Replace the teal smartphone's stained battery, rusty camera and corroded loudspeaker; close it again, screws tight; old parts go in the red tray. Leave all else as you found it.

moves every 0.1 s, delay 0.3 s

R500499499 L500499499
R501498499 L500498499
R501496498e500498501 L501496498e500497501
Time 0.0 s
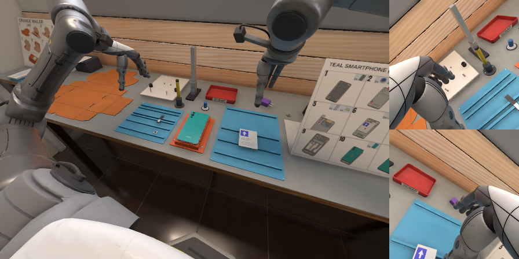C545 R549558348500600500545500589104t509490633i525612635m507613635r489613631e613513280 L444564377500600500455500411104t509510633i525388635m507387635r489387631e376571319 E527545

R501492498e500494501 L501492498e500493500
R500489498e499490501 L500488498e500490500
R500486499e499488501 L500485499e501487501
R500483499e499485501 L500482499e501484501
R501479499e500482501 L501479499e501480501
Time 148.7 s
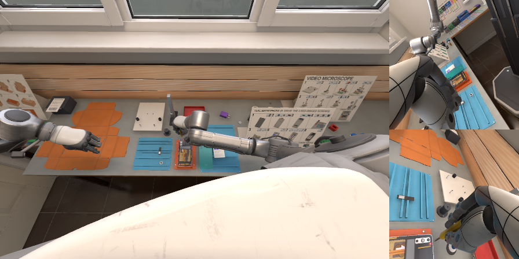C560 R481676345502600504417499555004t517538634i526558635m508558635r489538570e582635293 L399641303517598500402517500000t523452587i519448635m506453580r489456571e348554234 E482560

hold
hold
R501499499500496500500
R501499499500491500500
R502501500500488500500
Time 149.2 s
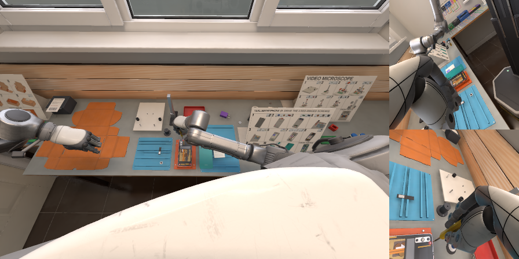C560 R482676345502600505417499556004t517538634i526558635m508558635r489538570e581636291 L399641303517598500402517500000t523452587i519448635m506453580r489456571e348554235 E482560

R503502501500488500500
R502502501500492500500
R501501499500496500500
R501500499
hold
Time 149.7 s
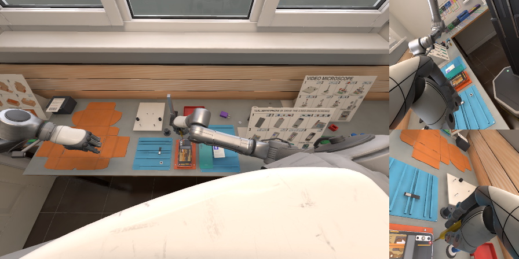C560 R482677345502600505409499541004t517538634i526558635m508558635r489538570e584632298 L399641303517598500402517499000t523452587i519448635m506453580r489456571e348554234 E482560

R502499500500500501500
hold
hold
R501499499
hold
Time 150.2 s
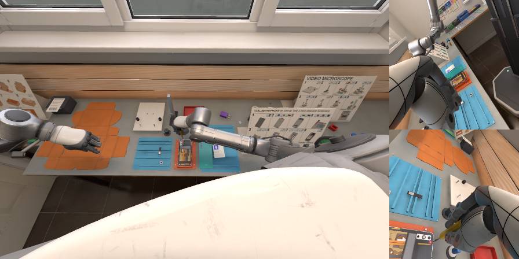C560 R482677345501600505408499539004t517538634i526558635m508558635r489538570e585631298 L399641303517598500402517500000t523452587i519448635m506453580r489456571e348554235 E482560

R501499498500500501500
R502499498500500503500
R503500498500500503500
R503503498500500502500
R502504499
R501505499
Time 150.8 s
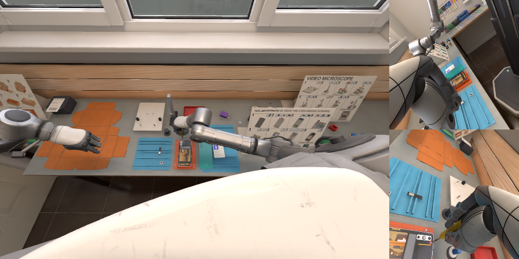C560 R482677345499600505408497539004t517538634i526558635m508558635r489538570e586631297 L399641303517598500402517500000t523452587i519448635m506453580r489456571e348554234 E482560

hold
R501502499
hold
hold
hold
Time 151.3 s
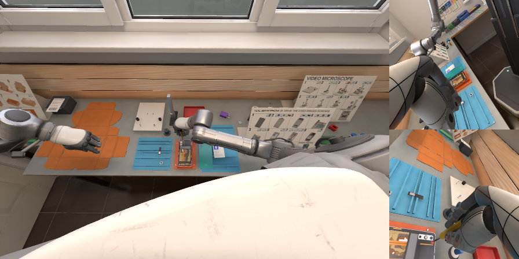C560 R482679344498600505408496539004t517538634i526558635m508558635r489538570e586632296 L399641303517598500402517500000t523452587i519448635m506453580r489456571e348554234 E482560

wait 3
R501500500
R501502500
R501502500
R501501499
R501501499500498500500
R501501499500490500500
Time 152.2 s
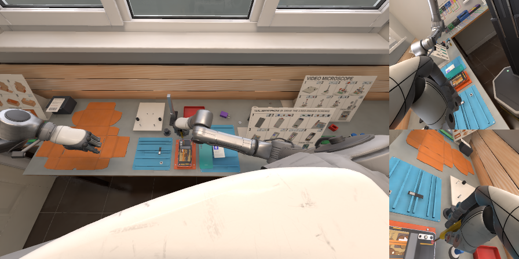C560 R482680345498600505408496539004t517538634i526558635m508558635r489538570e586632296 L399641303517598500402517500000t523452587i519448635m506453580r489456571e348554235 E482560

R502501500500480500500
R502501500500469500500
R502501500499460500500
R503501501499458500500
R503501502499460500500
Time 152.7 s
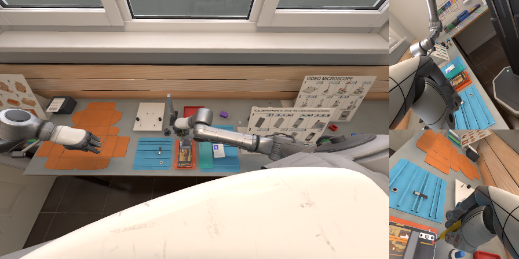C560 R482680345497600505402496520004t517538634i526558635m508558635r489538570e589624308 L399641303517598500402517500000t523452587i519448635m506453580r489456571e348554235 E482560

R503501501498461500500
R502501500498460499500
R501500499499458499500
R501500499499455499500
R501500500499453498500
